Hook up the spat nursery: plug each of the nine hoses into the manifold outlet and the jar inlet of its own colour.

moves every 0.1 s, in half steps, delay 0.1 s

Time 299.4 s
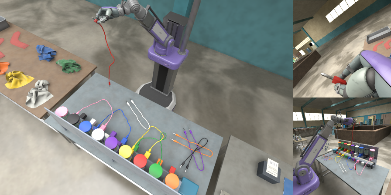C556 R438632468453528416413500549000t515541622i516564622m507533570r492528564l483531557e499640509

B501523500
B501530501
B502537501
Rt506531483i505469488l501500500 B503544501
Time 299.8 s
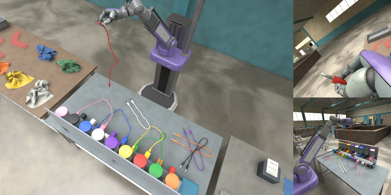C556 R446632463453528416413500549000t515541622i516564622m507533570r492528564l483531557e506640504

Rt505523489i503477493r500500498l501500499 B503550500
Rt504518492i502483495 B502554500
Rl501500500 B503559501
B503563501
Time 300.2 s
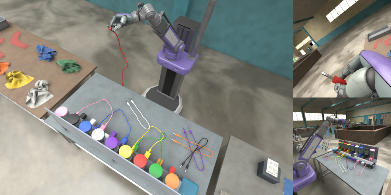C556 R463632450453528416413500549000t515541622i515565623m507533570r493528563l483531556e523640492

B503566501
B503568501
B504570501
Rt502517493r499501500l500500501 B504572501
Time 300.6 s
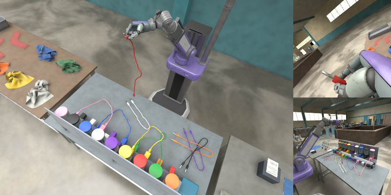C556 R487632434453528416413500549000t516541622i515565622m507533570r493528563l483531555e547640476

B504572501
B504573501
B504572501
B503569501
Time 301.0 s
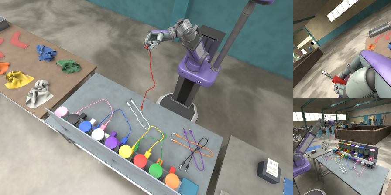C556 R513632415453528416412500548000t516540623i515564622m507533570r492529564l483531556e573640457

B503568500
B503565500
B503559501
B503556501
